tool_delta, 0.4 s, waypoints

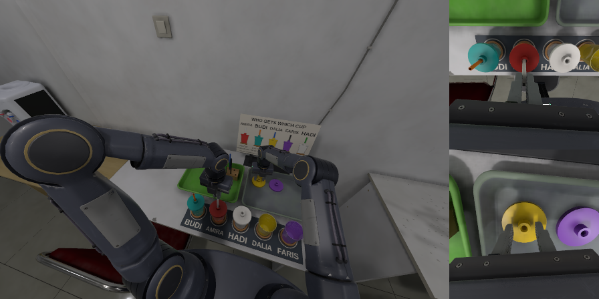R 207 751 522, 0 100 0, 99 0 -10, 36. L -30 554 307, 0 100 -1, 94 0 -35, 6. Base. Camera 789, 0 70 72, 100 0 0

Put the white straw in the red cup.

R500500508 L500500556500500500494 B500500500
